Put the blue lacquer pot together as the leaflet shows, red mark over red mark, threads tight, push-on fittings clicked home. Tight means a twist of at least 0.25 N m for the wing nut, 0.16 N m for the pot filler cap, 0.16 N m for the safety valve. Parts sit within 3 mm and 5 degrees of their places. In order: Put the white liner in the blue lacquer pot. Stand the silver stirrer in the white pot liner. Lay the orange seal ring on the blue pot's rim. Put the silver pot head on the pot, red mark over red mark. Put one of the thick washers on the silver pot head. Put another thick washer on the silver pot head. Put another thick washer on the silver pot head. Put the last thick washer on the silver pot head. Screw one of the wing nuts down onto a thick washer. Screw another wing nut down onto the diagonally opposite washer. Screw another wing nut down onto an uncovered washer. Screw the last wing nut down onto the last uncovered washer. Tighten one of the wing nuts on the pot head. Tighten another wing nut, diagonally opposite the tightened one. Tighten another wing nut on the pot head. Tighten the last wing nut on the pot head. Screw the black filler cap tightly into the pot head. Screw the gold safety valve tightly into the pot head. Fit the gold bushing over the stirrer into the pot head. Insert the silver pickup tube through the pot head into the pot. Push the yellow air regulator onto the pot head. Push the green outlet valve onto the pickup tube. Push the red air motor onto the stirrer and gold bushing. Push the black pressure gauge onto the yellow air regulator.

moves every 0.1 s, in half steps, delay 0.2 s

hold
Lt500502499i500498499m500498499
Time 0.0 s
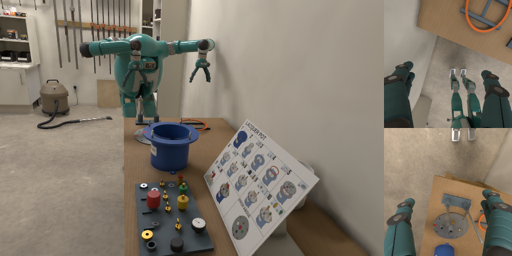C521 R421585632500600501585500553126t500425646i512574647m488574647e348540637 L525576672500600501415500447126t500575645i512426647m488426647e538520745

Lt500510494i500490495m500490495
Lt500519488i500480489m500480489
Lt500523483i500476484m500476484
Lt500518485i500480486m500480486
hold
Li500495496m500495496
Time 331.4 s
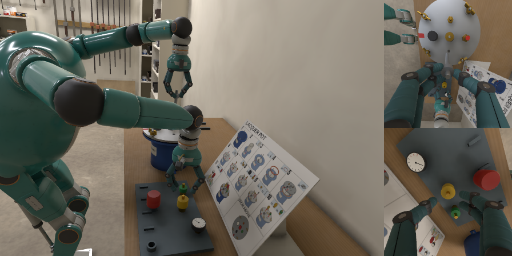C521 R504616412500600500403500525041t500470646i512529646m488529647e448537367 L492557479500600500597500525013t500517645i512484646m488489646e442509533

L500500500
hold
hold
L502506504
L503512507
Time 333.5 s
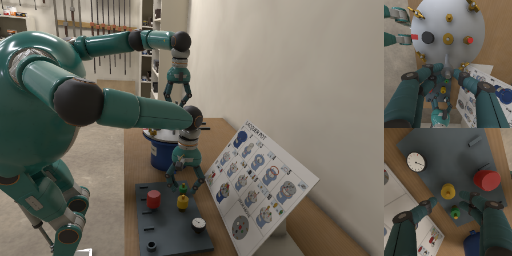C521 R504616412500600500403500524041t500470646i512529646m488529647e448537367 L492570481501600500597499524013t500517645i512484646m488489646e444515538

L500554500
L500560500
L500560500
L500556500
L499548498
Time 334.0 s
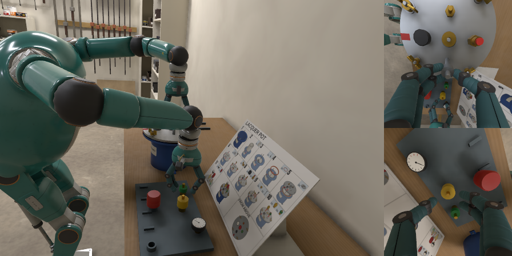C521 R504616412500600500403500524041t500470646i512529646m488529647e448537367 L492584481501600500597499525013t500517645i512484646m488489646e445523540

L500536500
L500526500
L500518500
L500514500t500490496i500510497m500504499
L500508500t500497499i500503499m500501500
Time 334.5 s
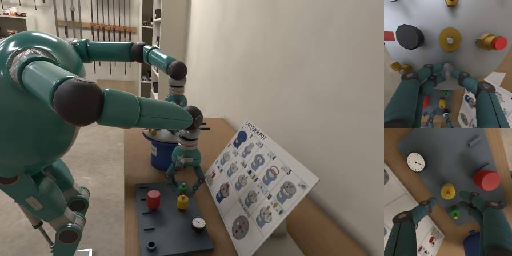C521 R504616412500600500403500524041t500470646i512529646m488529647e448537367 L492595481501600500597499524013t500517645i512484646m488489646e446528540

Lt500501500i500499500m500499500
Lt500502500i500498500m500498500
Lt500503500i500496500m500496500
Lt500504500i500495500m500495500
Lt500508500i500491500m500487500
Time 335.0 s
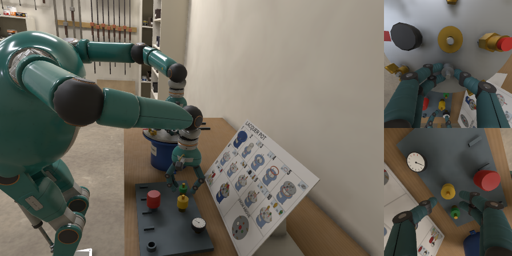C521 R504616412500600500403500524041t500470646i512529646m488529647e448537367 L492596481501600500597499524017t500519646i512483646m488488646e446528540

Lt500508500i500491501m500489500
Lt500507500i500491501
Lt500502500i500493501m500494501
Lt500498500
hold
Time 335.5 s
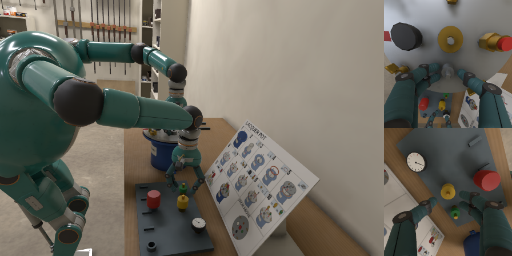C521 R504616412500600500403500524041t500470646i512529646m488529647e448537367 L492596481501600500597499524035t500528646i512475646m488476646e446528540

hold
hold
R502516499 L500476500i500498501
R502532499 L497450503
R500540500500502500500 L491430519i500504500m500501500
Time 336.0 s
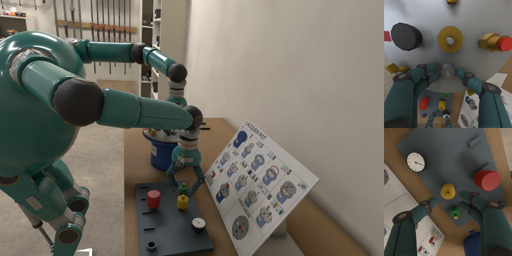C521 R504617412500600500403500524041t500470646i512529646m488529647e448538367 L492594481501600500597499524036t500526646i512471647m488474647e446527540

R500538500 L483428541i500505500m500502500
R500532500 L473442565
R500522500t500505500i500496500m500496500 L465458582i500503500
R500510500t500506500m500495500 L463468592
R500504500i500496500m500495500 L461474593
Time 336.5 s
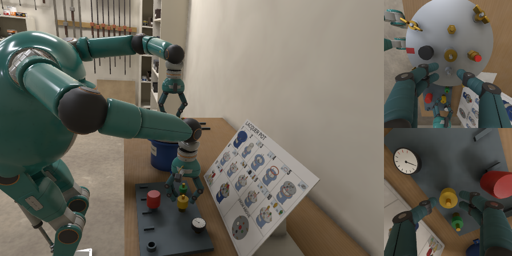C521 R504626412500600500403500525040t500471646i512529646m488528647e449542368 L486578494502600500597498524033t500526646i512475647m488475647e443517556

Rt500506500i500496500m500495500 L459476593
Rt500501500i500496500m500495500 L461476593
Ri500496500m500499500 L461478593
Rt500508497i500496499m500495498 L461480593
Rt500523491i500486496m500485495 L462480594
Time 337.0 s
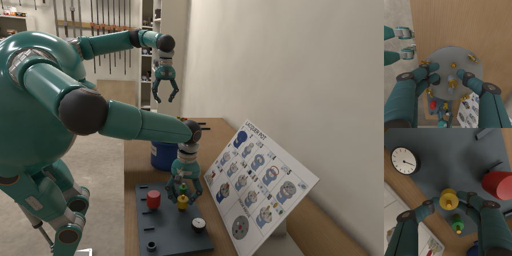C521 R504627412500600500403500525031t500475646i512523647m488523647e449543368 L475571520502600499597498525033t500526646i512476647m488475647e432513582

Rt500534483i500477491m500476490 L460482595
Rt500536480i500473488m500472488 L459482593502500504500e433486566
Rt500534481i500472488 L461482593
Rt500533482m500471488 L462484594
L460488595
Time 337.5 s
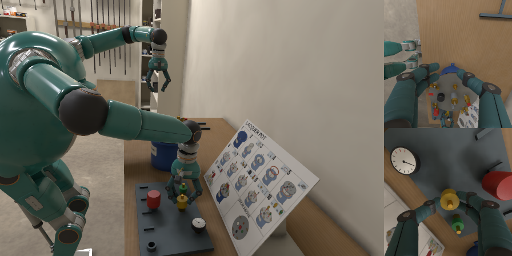C521 R504627412500600500403500525026t500480644i512523646m488523646e449543368 L464566545501600500597499525033t500526646i512476647m488475647e415510601

L460492595
L461494593
L467502577
L475510555
L487510530
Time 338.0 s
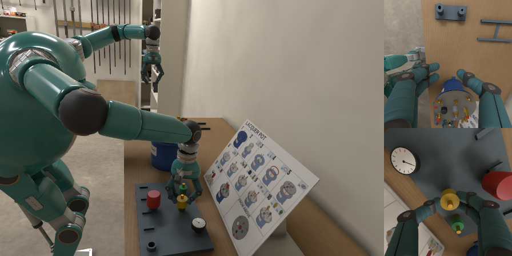C521 R504627412500600500403500525026t500480644i512523646m488522646e449543368 L454564570501600500597500525033t500526646i512476647m488475647e393511614

hold
hold
hold
hold
hold
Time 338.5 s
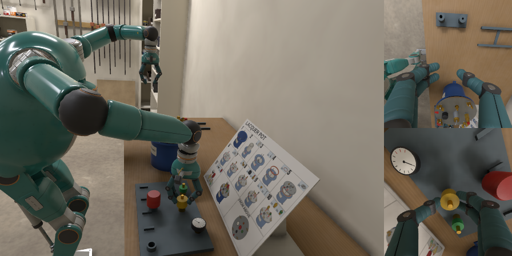C521 R504627412500600500403500525026t500480644i512523646m488522646e449543368 L452565574500600500597500524033t500526646i512476647m488475647e390512615

R501498502
hold
hold
R500498500
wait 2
R498482501
R499462507
R496440526
R489428549
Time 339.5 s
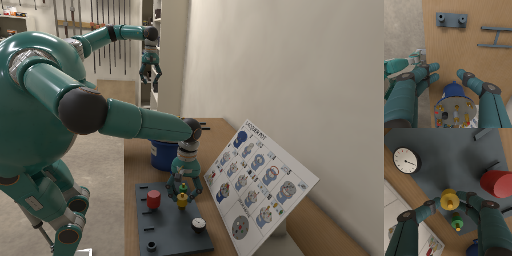C521 R504623413500600500403500525026t500480644i512523646m488522646e449541368 L452565574500600500597500524033t500526646i512476647m488475647e390512615

R486426566
R485432577
R485438582e530486532
R485442584
R484444586
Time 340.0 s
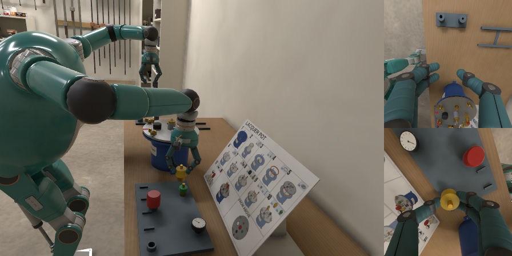C521 R500604431500600500403500525026t500480644i512523646m488522646e454536373 L452565574500600500597500524033t500526646i512476647m488475647e390512615

R483448587t500532483i500471487
R483448589
R483450589
R483452589
R484454591
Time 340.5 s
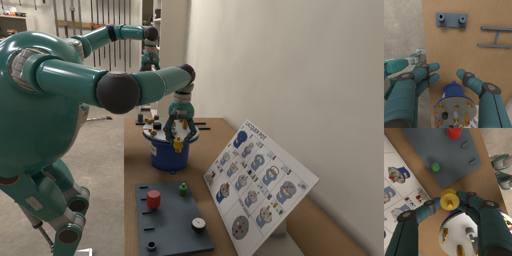C521 R496590454500600500403500525026t500480644i512523646m488522646e464535387 L452565574500600500597500524033t500526646i512476647m488475647e390511615

R482456592
R481458594
R481460594
R481464594e519478586
R482468596
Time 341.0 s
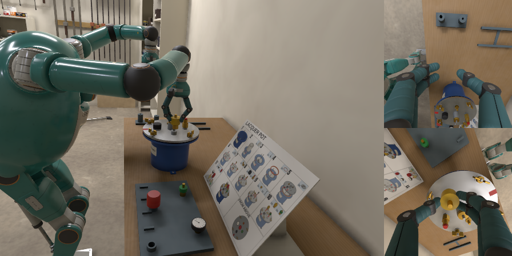C521 R491578480500600500403500525026t500480644i512523646m488522646e473532409 L452565574500600500597500524033t500526646i512476647m488476647e390511615

R483474598
R481488599
R482502596
R487522572
R492536541
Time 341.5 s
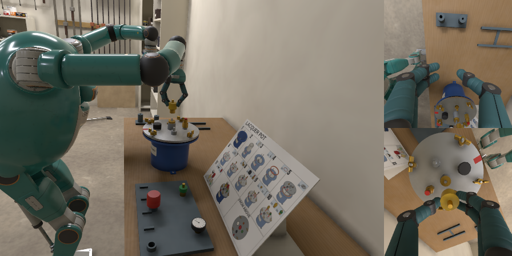C521 R486573506500600499403500525026t500480644i512523646m488522646e474528434 L452565574500600500597500524033t500526646i512476647m488475647e390512615

R497528517
hold
hold
hold
R499504494
R498512490501500502500
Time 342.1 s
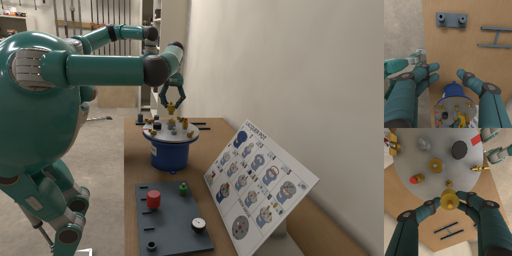C521 R485578512500600500403500525026t500480644i512523646m488522646e474531439 L452565574500600500597500524033t500526646i512476647m488475647e390512615

R498518486502500504500
R497520484502500505500
R497516488
R498514496
R500512500
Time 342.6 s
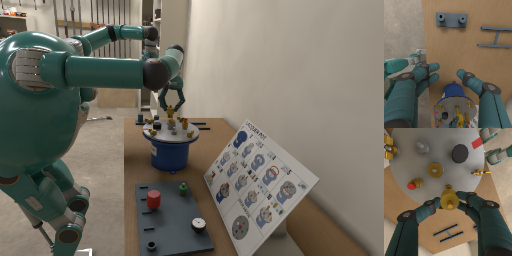C521 R485582509497600501403497525026t500480644i512523646m488522646e475534435 L452565574500600500597500524033t500526646i512476647m488475647e390512615

R500510500t500532484m500471487
hold
hold
hold
R500508500
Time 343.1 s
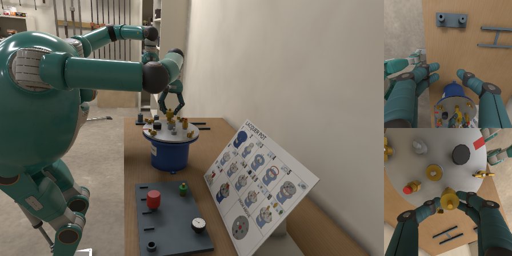C521 R485585509497600501403497525026t500480645i512523646m488522646e475535435 L452565574500600500597500524033t500526646i512476647m488475647e390512615

R500516500
R500522500
R500522500
R500526500
R500532500
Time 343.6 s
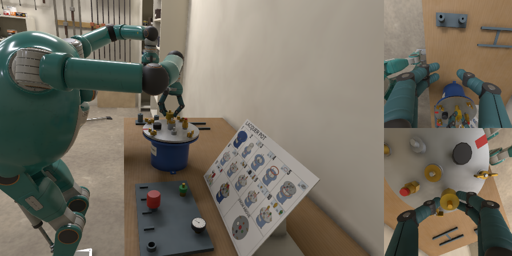C521 R485587509497600502403497525025t500479645i512522646m488522646e475536434 L452565573500600500597500524033t500526646i512476647m488475647e390511615

Rt500534481i500474490m500473489
hold
hold
hold
R499520498
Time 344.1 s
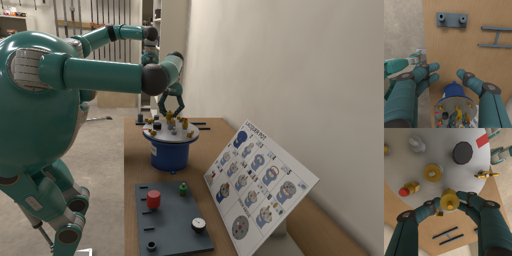C521 R485588509498600502403497525025t500480644i512523645m488522646e475537434 L452566573500600500597500524033t500526646i512476647m488476647e390512615

R499512498
R500502500
R500496500
R498494501
L500498500
hold
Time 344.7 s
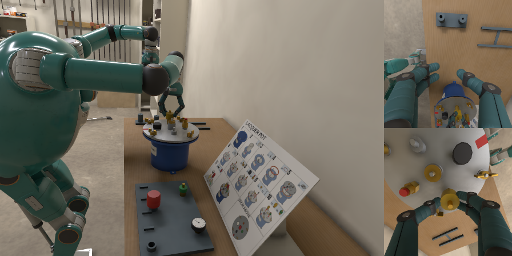C521 R485587509497600501403497525025t500480644i512523646m488523646e475536435 L452566574500600500597500525033t500526646i512476647m488475647e390512615

hold
Rt500526488i500479493m500478493
Rt500509497i500493498m500492498
Rt500499500i500501500m500501500
R500498500t500498500i500502500m500502500
Rt500498500i500503500m500503500
